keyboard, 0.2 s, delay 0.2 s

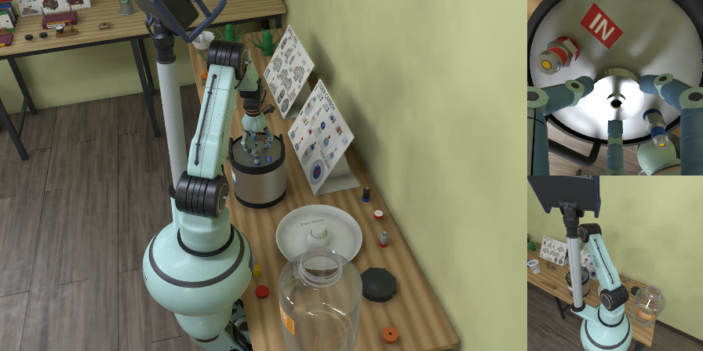R -100 1220 1507, 0 100 0, 25 0 -97, 52, tips 0 -33 146, 30 18 147, -30 18 147. Base. Camera 1460, -4 67 74, 100 6 0

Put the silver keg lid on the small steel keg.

> z10 thumb 0 -2 0
